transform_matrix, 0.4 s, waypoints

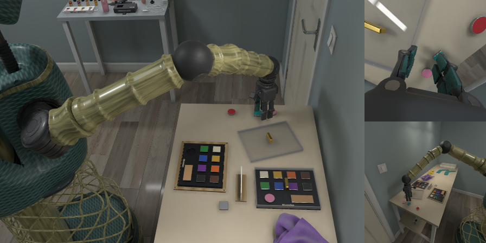R 898 -275 57, -1 1 -100, 18 98 0, 48. Base. Camera 132 -1164 1136, 29 66 -69, 88 -47 -9
matrix: -0.984 0.179 -0.014 0.898 0.179 0.984 0.005 -0.275 0.015 0.003 -1.000 0.057; gripper: 0.048
base: 0.000 0.000 0.000

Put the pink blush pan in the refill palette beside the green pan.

matrix: -0.935 0.355 -0.006 0.962 0.355 0.935 -0.004 -0.263 0.005 -0.006 -1.000 0.044
